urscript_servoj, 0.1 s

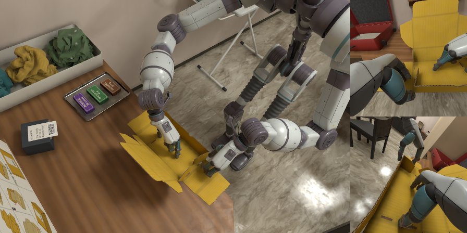R joints 68 33 -59 86 81 -66 -50, 699 -49 800, 1 -1 -100, 4 100 -1, 71, tips 21 -3 153, 21 124 153, 8 54 93. L joints 25 19 -16 121 12 -80 54, 620 127 819, 7 -40 -91, -93 -36 9, 41, tips 21 -25 153, 29 -87 154, 6 -87 154. Torso joints 495. Base. Camera 1148 366 1895, -43 -38 -82, -76 64 10
servoj([1.1850, 0.5701, -1.0226, 1.5083, 1.4219, -1.1561, -0.8707]) # right
rq_move(103) # right
set_thumb([0.021, -0.003, 0.153]) # right
set_index([0.021, 0.124, 0.153]) # right
set_middle([0.008, 0.054, 0.093]) # right
servoj([0.4322, 0.3319, -0.2780, 2.1042, 0.2027, -1.3978, 0.9469]) # left
rq_move(166) # left
set_thumb([0.021, -0.025, 0.153]) # left
set_index([0.029, -0.087, 0.154]) # left
set_middle([0.006, -0.087, 0.154]) # left
set_torso([0.495])
set_base([0.000, 0.000, 0.0000])

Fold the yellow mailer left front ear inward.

servoj([1.1928, 0.5625, -1.0410, 1.4981, 1.3957, -1.1673, -0.8592]) # right
rq_move(135) # right
set_thumb([0.021, -0.002, 0.153]) # right
set_index([0.022, 0.113, 0.155]) # right
servoj([0.4350, 0.3291, -0.2719, 2.1071, 0.1525, -1.4273, 0.9715]) # left
rq_move(128) # left
set_thumb([0.021, -0.016, 0.153]) # left
set_index([0.029, -0.098, 0.154]) # left
set_middle([0.006, -0.098, 0.154]) # left
set_base([0.000, 0.000, -0.0002])
